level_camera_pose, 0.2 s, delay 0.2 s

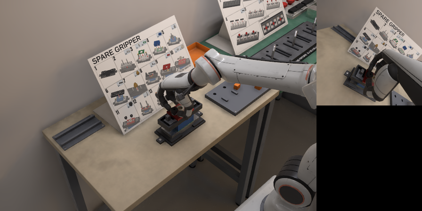R 24 850 903, 0 100 1, -66 -1 75, 16, tips 21 40 154, 29 91 156, 9 63 99, -14 59 88, -30 58 79. Base. Camera 942, -3 67 74, 100 4 0
R506713476500600501434499575016t500500500i500500500m500500500r500500500l500500500 B500500500

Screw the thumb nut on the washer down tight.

R506713476500600501434499575001t490511499i510489499m500500499
